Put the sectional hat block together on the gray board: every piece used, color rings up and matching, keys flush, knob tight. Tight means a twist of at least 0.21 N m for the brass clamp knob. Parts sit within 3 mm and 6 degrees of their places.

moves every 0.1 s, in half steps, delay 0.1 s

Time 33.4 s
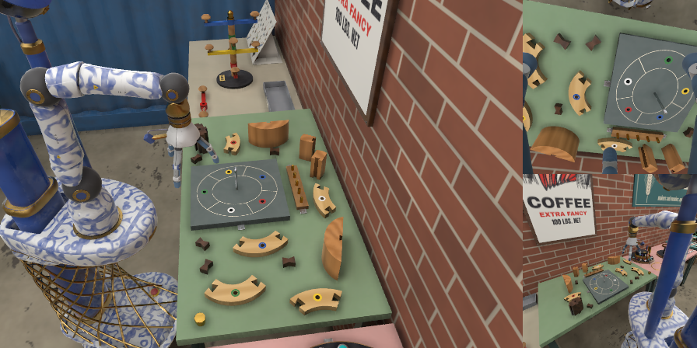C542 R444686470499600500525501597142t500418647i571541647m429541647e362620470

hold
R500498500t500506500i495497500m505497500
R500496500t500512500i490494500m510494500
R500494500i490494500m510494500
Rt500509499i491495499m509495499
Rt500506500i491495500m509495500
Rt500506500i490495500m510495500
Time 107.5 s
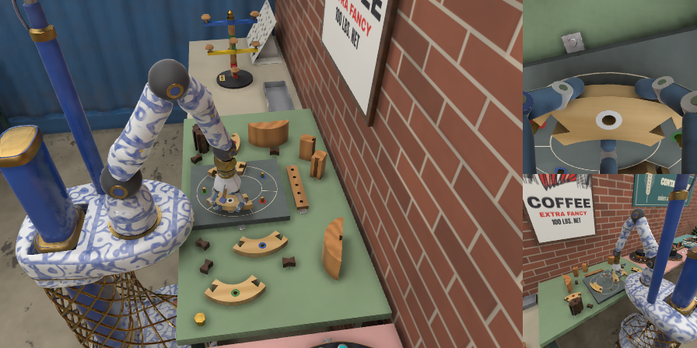C542 R468749489499600502418498557063t500463645i530519645m458522647e444613463

R500506500
R500508500
R500508500
R500508500
R500510500
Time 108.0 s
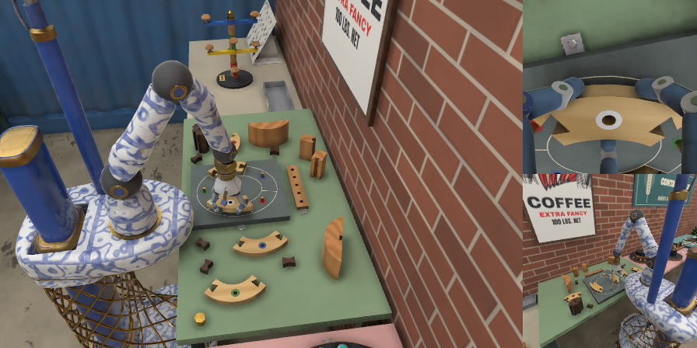C542 R468751489499600502417498556063t500463645i530519645m458522647e446614464

R500512500
R500510500
R500510500
R500510500
R500510500t499506499i491501498m520489495
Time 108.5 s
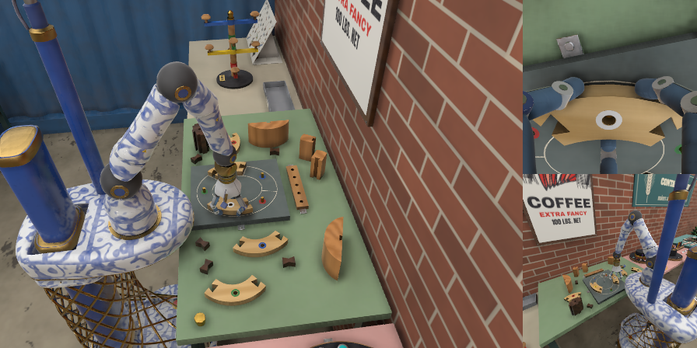C542 R468754489499600502417498556063t500463645i530519645m458522647e448615465

R500506500t500502500i497501500m507496499
Rt500499500i501500500m499500500
Rt500499500i501501500m499500500
Rt500498500i502501500m499500500
Rt500497500i502502500m499501500
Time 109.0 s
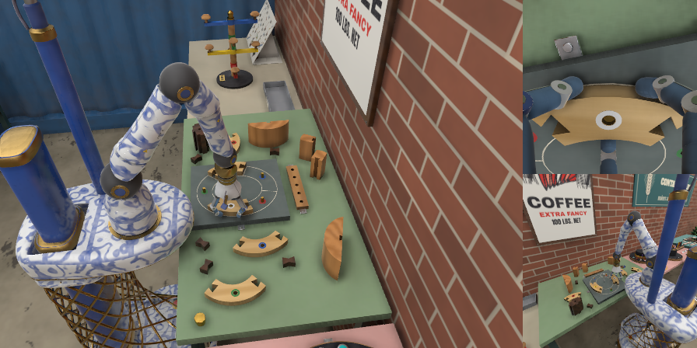C542 R468755489499600502417498556067t500462645i531519646m456523647e449616466

Rt500492500i507504500m496503500
Rt500490501i509505501m495504500
Ri509504501m497503500
Rm501501500
Ri503501500m503499500
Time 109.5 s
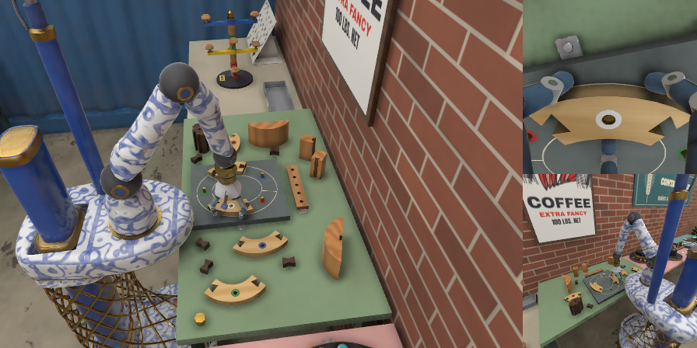C542 R468755489499600502417498556084t500452646i540524647m452527647e449616466

Rm504498500
Rm504498500
hold
hold
R500488500
R500476500
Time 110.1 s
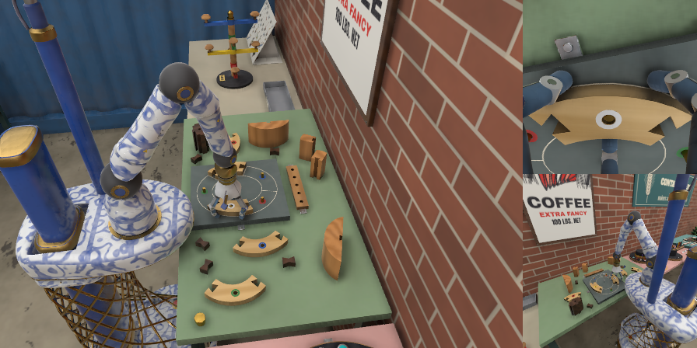C542 R468754490499600502417498556083t500451646i542524646m456525647e448616466

R498468499
R498464499500502500500
R498456499500512503500
R499452494500526503500t500497500i503502500m498501500
R504460473500538500500
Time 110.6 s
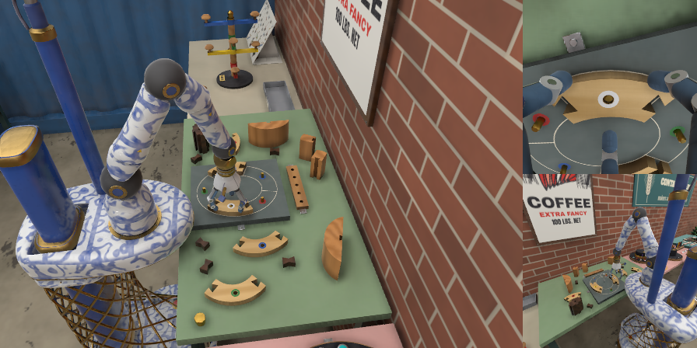C542 R468745489498600502421497562083t500451646i542524646m457525647e442611461

R507474447500548500500
R507490424500552500500
R510500411499552502500
R510506408497550500500
R508506407497552500500
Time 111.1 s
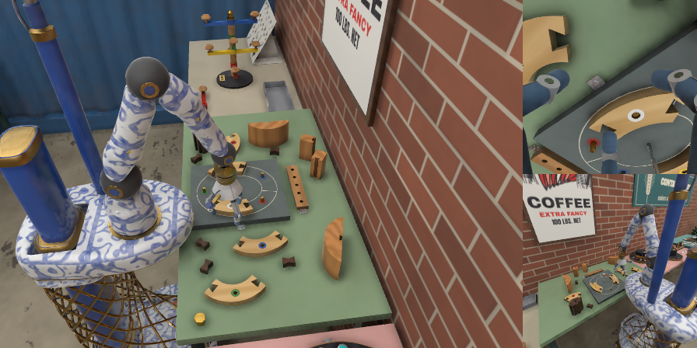C542 R470741472499600502456498590088t500448646i545526646m455526647e434607454

R508506407497552500500
R508506407497552500500
R508506407497552500500
R508506407499552502500
R508506407499550502500
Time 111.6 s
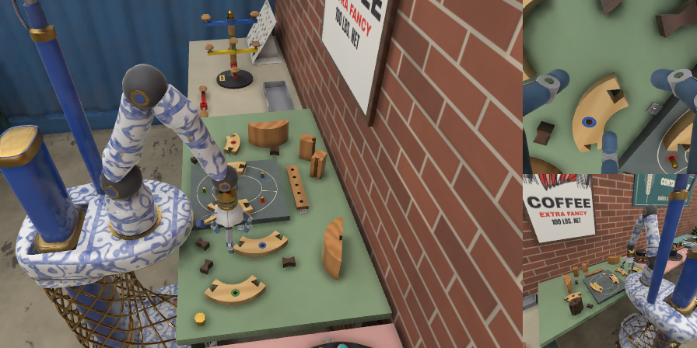C542 R472743445500600502508498600088t500448646i545526646m455526647e434608444

R511506406498552499500
R510506408498552499500
R508506407497550500500
R510506408497552500500
R509510412499552502500
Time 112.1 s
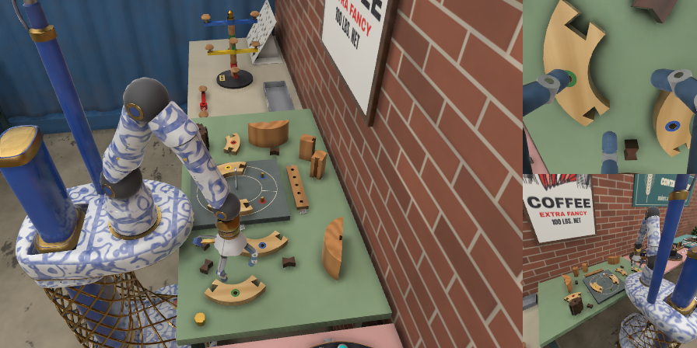C542 R475745420500600501553499585088t500448646i545526646m455526647e437611435

R507520431499548502500
R504532450497544500500
R503536474497534500500
R503530490498522499500
R500516497500510500500
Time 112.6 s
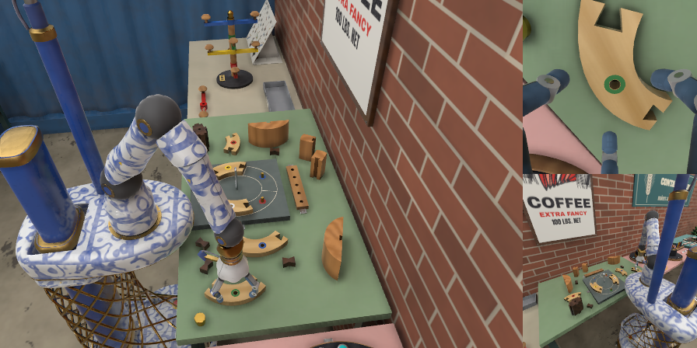C542 R476751408499600500578501562088t500448646i545526646m455526647e443616429

hold
hold
hold
R500518500
R499536502
R499540502
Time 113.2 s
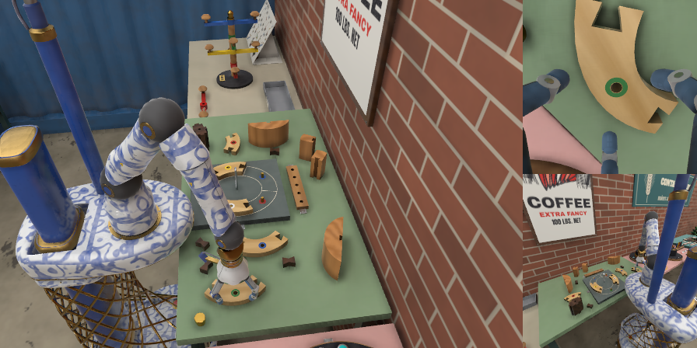C542 R476755408499600501580501560088t500448646i545526646m455526647e447620427

R500534500
R500520500
hold
hold
Rt500503500i498498500m502499500
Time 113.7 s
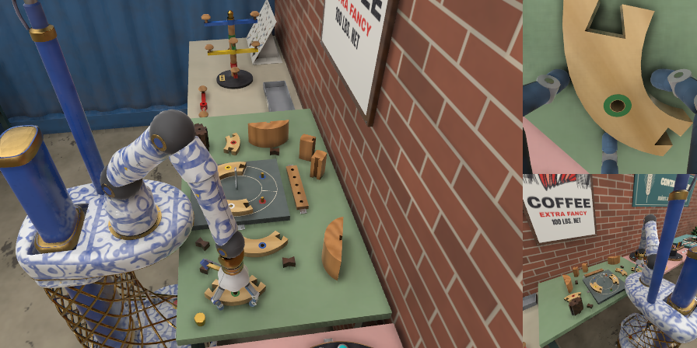C542 R476761408499600501580501560088t500448646i545526646m455526647e450623425

Rt500509500i493496500m507496500
Rt500512500i490494500m510494500
Rt500512500i490494500m511494500
Rt500503500m507497500
Rt500504499i492496499m507497499
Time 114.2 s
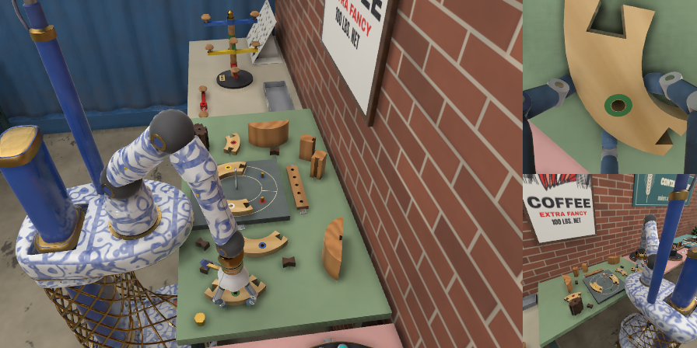C542 R476761408499600500580501560069t500459647i538522647m463520647e450623425

Rt500511497i483490496m514493496
Rt500517495i477487492m521489493
R500498500m520491494
R500492500i477485492m518495495
R500484500500502500500t500513497m517498496
R499466502500510500500i478484493
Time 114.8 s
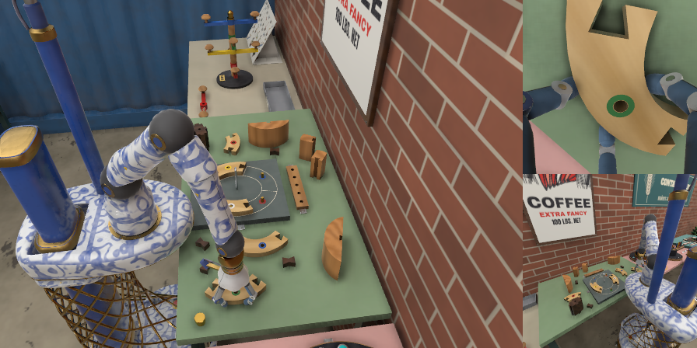C542 R476760408499600500580500560063t500462645i538523646m467515645e449622426

R498450509500518500500i479485493m517499496e476468537
R502450540500526500500
R502464574500534500500
R500478595500536500500
R502486607500538500500
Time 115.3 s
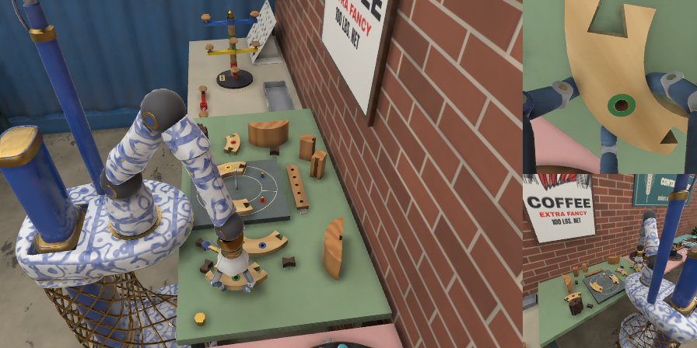C542 R476750419499600500591500541063t500463646i539522646m469517646e444614440

R501488611500538500500i478484493m516499496
R500488612502538501500
R497488613502536501500
R494488610502538501500
R485490608502538501500
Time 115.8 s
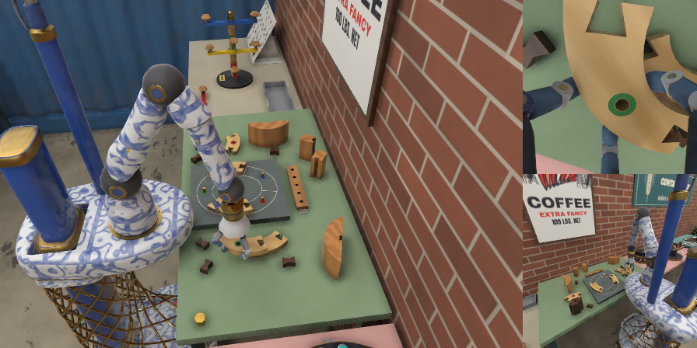C542 R476747445499600499599501511063t500463646i540522646m469518646e442611457

R478488608501538498500
R472488606501538498500
R463488604503538500500
R456488600502538501500t501511497i476485493m515499496
R448488597502540501500
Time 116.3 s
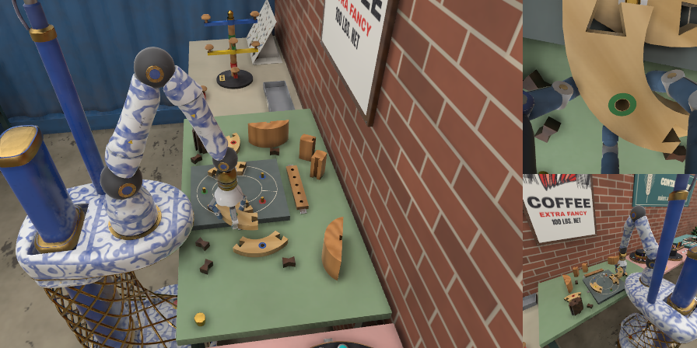C542 R468744476500600499596500472063t500463646i540522646m470518645e430608476

R441488593502538501500
R437488591503538500500t501511497m514500496
R433488590501538498500
R431488589500538500500
R433488587502536501500
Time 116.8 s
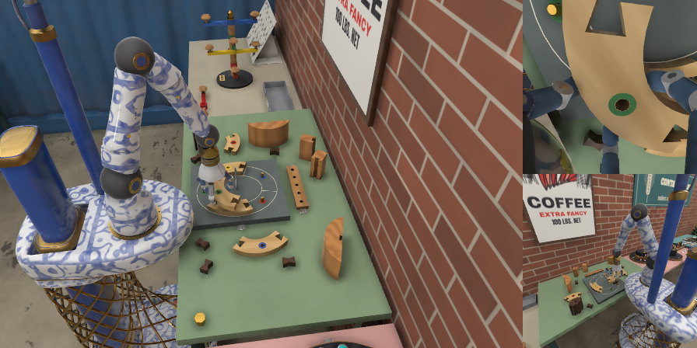C542 R452741500500600498580499440063t500463646i541522646m470518645e415607485

R438492581502536501500t501510497i475486493m513500497e451504530
R454512561502532501500
R471532536502528501500
R489538517502520501500
R498530506503510500500
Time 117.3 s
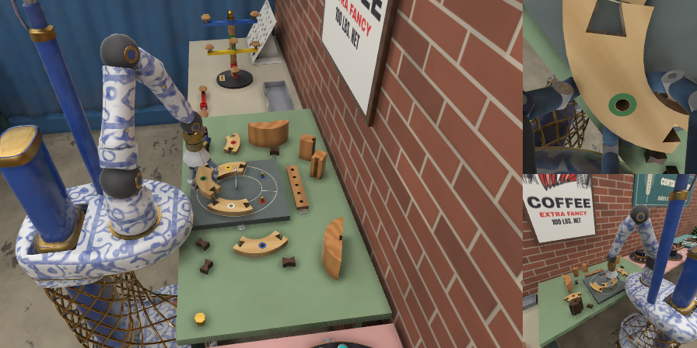C542 R440744516500600498559499420063t500463645i540522646m470519646e409611495

R500516500503504500500
hold
R501500498500500500500
hold
R500500500500502500500t501510498m514501497
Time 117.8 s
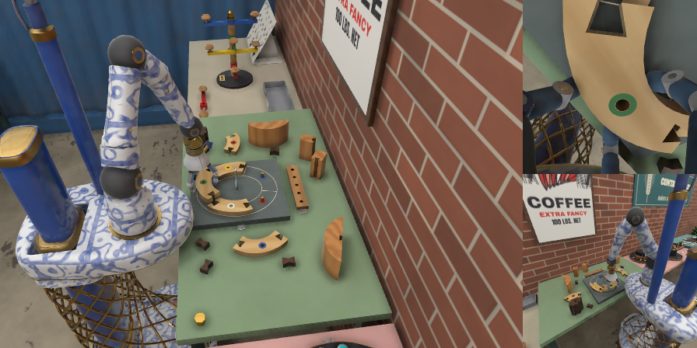C542 R440748517500600499557500418063t500463645i540522646m470519646e411612497

R496502502500508497500
R495504503501512496500
R496506505
R499506502
R500506500
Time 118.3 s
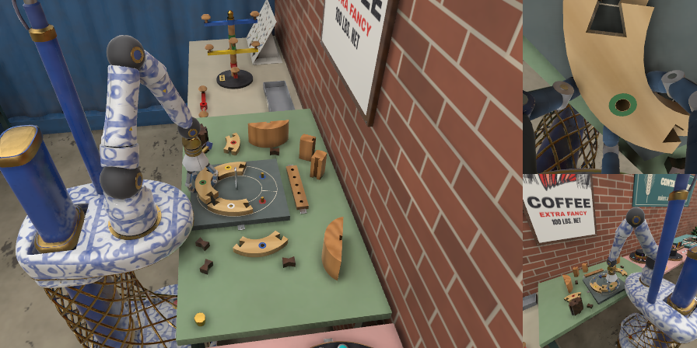C542 R439749517501600500552499415063t500464646i540522646m470519646e410612498

R500508500
R501508498
R501508498
R500510500500502500500
R500512500
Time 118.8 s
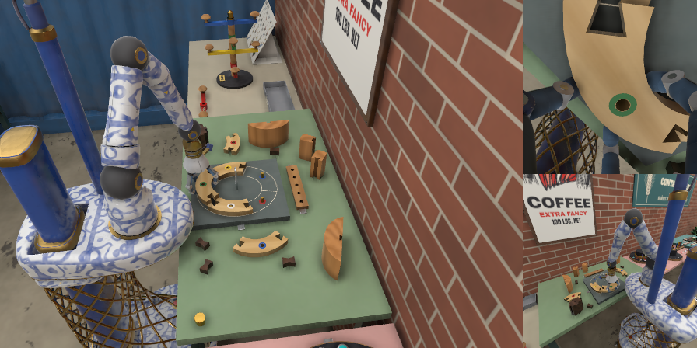C542 R439751517501600500552499415063t500464646i540522646m470519646e411613500

R500510500
R500510500
R500510500
R500510500t501507498i481489495m510501498
R501506498t500502499i493496499m504500499
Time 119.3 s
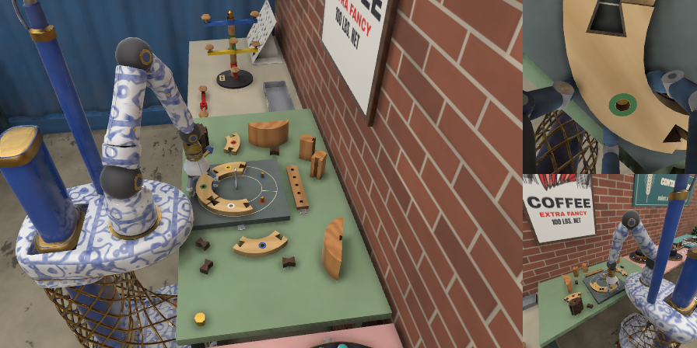C542 R439755517501600499551499414063t500464646i540522646m470519646e414616502

Rt500499500i501500500m499500500
Rt500499500i501500500m499501500
Rt500498500i501500500m498501500
Rt500497500i501501500m498502500
Rt500492500i504503500m493504500
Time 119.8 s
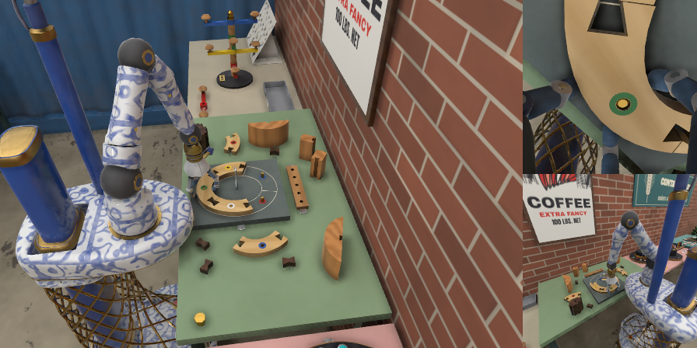C542 R439755517501600500551499414068t500461646i543524646m468519646e414616502

Rt500492500i504503500m492504500
Rt500494501i502502500m493503501
Ri499500500
Ri497499500
Ri496498500
Ri496498500
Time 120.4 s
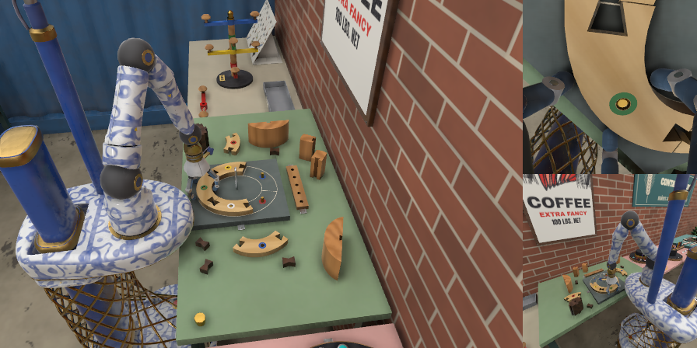C542 R439755517501600500551499414081t500453647i544525647m459524647e414616502

hold
hold
R500488500
R498476499i498499500
R498468499
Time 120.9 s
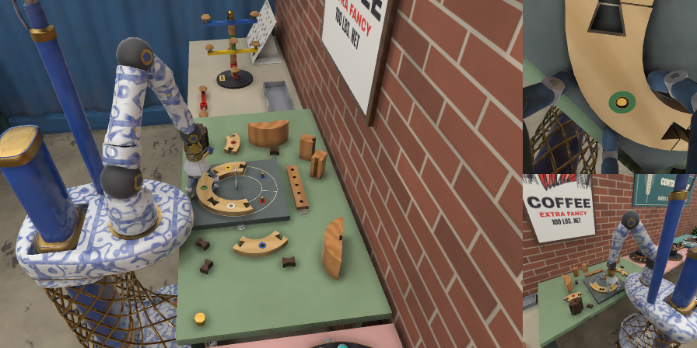C542 R439753517501600500551499414079t500453647i542524647m459524647e412614501

R500464500
R500456503500502500500
R499450507500506500500t500503500i498499500m502498500
R492456532500508500500t500508500i493496500m507496500
R486470563499510502500t500512500i490494500m510494500
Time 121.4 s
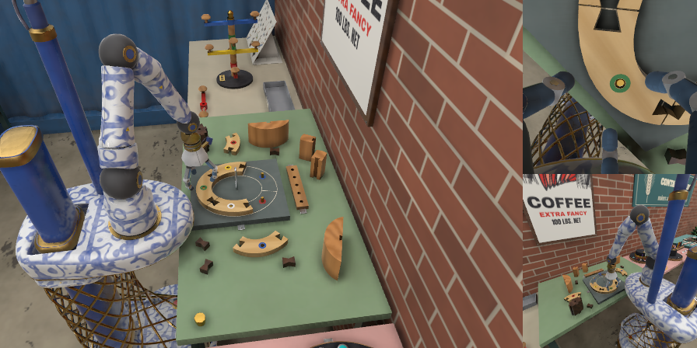C542 R439741520501600500548499412074t500456647i539523647m461522647e404609493

R480484586497512500500t500512500i490494500m511494500
R478494595500512500500t500512500i489494500m511494500
R475498598502512501500t500512500i489494500m511494500
R476498596502512501500t500503499i496498499m504498499
R476498596502510501500t500509497i489494496m511494496
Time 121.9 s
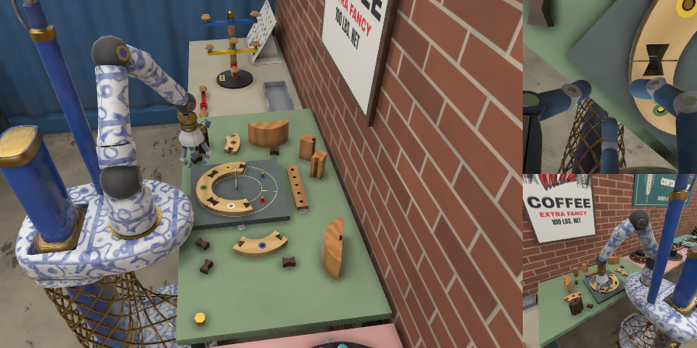C542 R434739542501600499539498408041t500473647i525515647m475515647e398614502

R476498596502510501500t500502500i497498500m503498500
R476500594502512501500t500506499i493496498m507496498
R480506586502512501500t500498502i502501502m498501502
R485528557502510501500t500503499i497498499m504498499
R493550528502508501500t500498501i502501502m497501502
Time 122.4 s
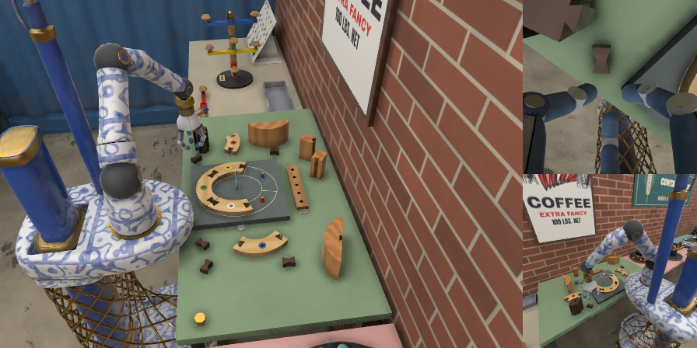C542 R428740566500600498530498404030t500476646i520511645m481511646e393624514

R499554507m498501501e497532529
R500544500e499524520
R500532497i501501500
R501522498
R501512498
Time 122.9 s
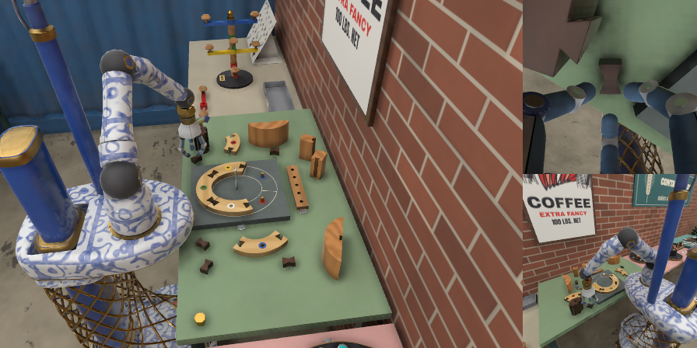C542 R427752568500600499527499404033t500475647i521512647m479512647e393632521

R500502500
hold
hold
R500516500500502500500
R500532500
R500534500
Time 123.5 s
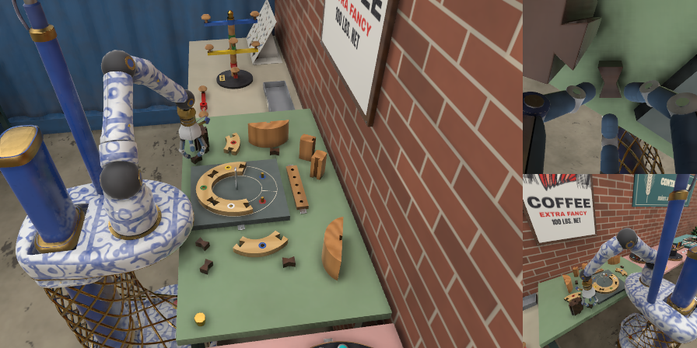C542 R427754568500600499527499404033t500475647i521512646m479512647e393633522

R500526500
R501516498
hold
hold
Rt500503500i498499500m503499500
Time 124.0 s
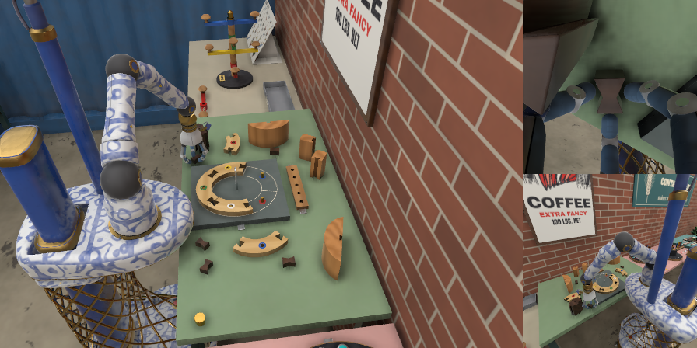C542 R427760568500600499526499403033t500475647i521512646m479512647e394637525

Rt500505500i496497500m505497500
Rt500505500
Rt500505500i496497500m505497500
Rt500505500i496498500m505497500
Rt500505500i496498500m505497500
Rt500505500i496498500m505497500
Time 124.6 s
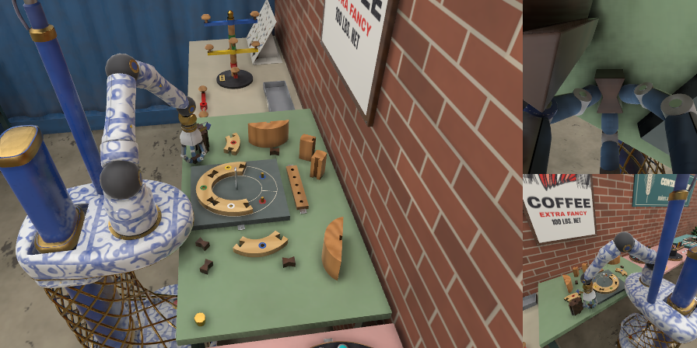C542 R427760568500600499526499403020t500482647i516509647m485509647e394637525

Rt500501499i499499499m502499499
Rt500507496i490494495m510494494
Rt500514492i482489489m519489488
R500498500t500519489i476487484m524486483
R500492500m523487484
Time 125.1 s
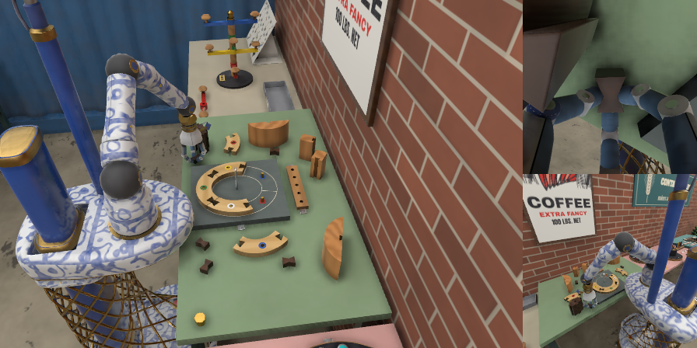C542 R427760568500600499526499403014t500485646i514508646m488507646e394637525

R500484500
R500466497500498500500t500518491i478487485
R502452494500496500500
R516448474500494500500
R532454451500492500500
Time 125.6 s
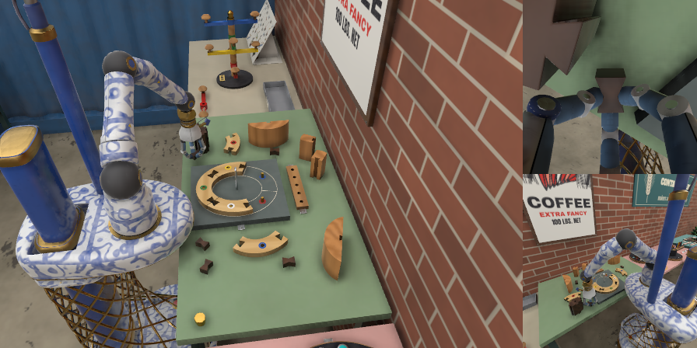C542 R427753568500600499527499404013t500486646i514508646m488507646e393633521

R544462433500492500500
R550468422498492499500
R552472419498492499500
R552474419497492500500
R550474422499492502500
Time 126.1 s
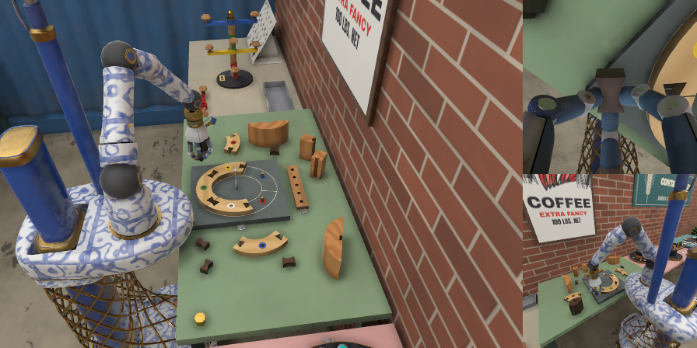C542 R438743550500600500534500406013t500486646i514508646m488507646e400620510

R546480427500492500500
R533504447498494499500t500515492i481488487m519488487
R519530469498494499500t500513493i483489489m517490489
R509536489t500512494i484490491m515491491
R503528497
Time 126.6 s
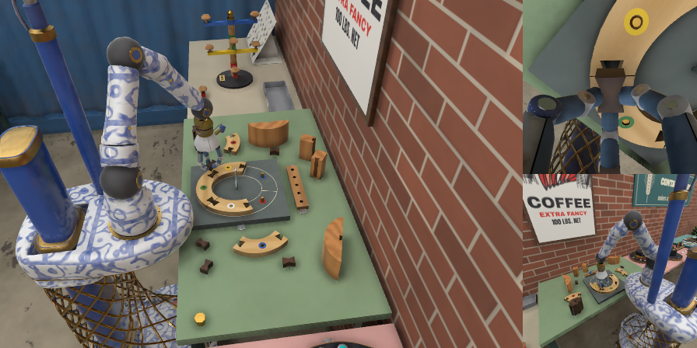C542 R448742534500600500541500409014t500485646i514508646m488507646e408616504

R498516499
hold
R500500500500498500500
R500498500
hold
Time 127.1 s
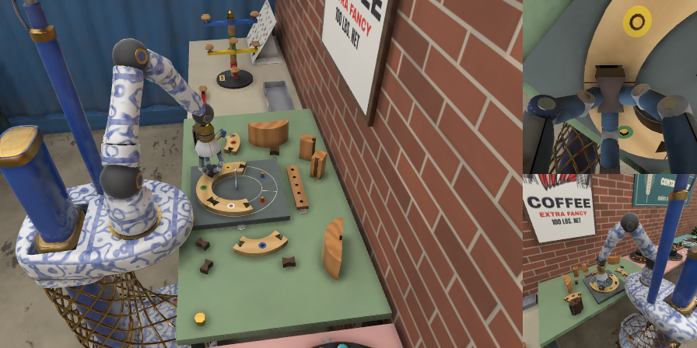C542 R449746534500600499542499409014t500485646i514508646m488507646e409618506

R497502497508502493500
R494506495518504487500
R493506492516504487500
R498506496508502493500t500513493i483489489m516490489
R500506500
